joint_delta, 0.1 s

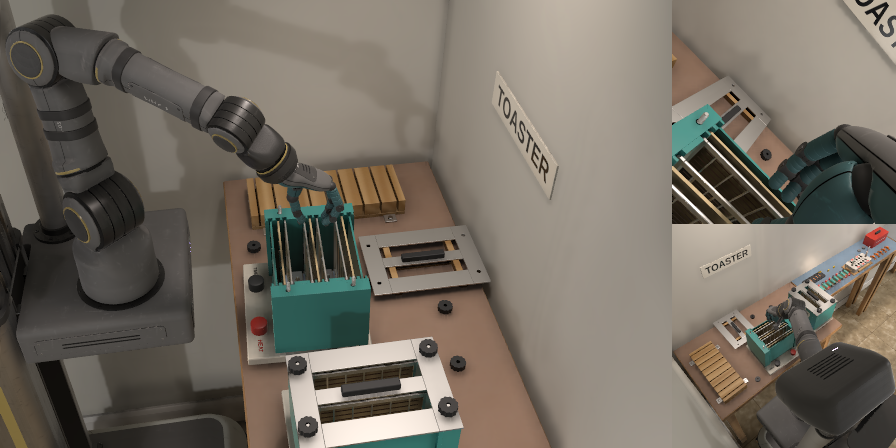R joints 51 -24 21 128 34 45 -44, 387 -90 213, 0 0 -100, 100 -5 0, 24, tips 12 21 105, 18 58 105, 3 58 105. Torso joints 531. Base. Camera 256 -1022 1009, 13 75 -65, 99 -17 0

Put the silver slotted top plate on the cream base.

R562545601453421447676499t500500500i500501500m500500500
